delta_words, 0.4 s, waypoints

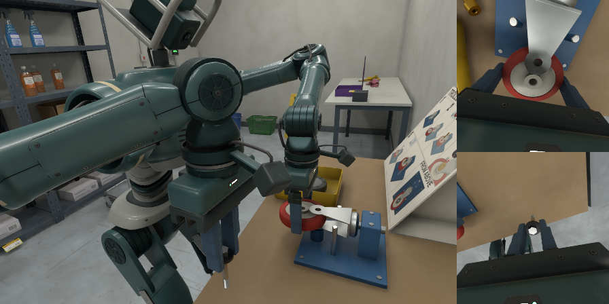R -24 246 285, 0 100 0, -56 0 -83, 25. L 138 351 516, 2 100 -1, -44 0 -90, 99. Base. Camera 419, -3 35 93, 100 7 0

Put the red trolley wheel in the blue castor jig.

R right 0 close 25 L right 4 down 1 near 2 close 14 B500500500
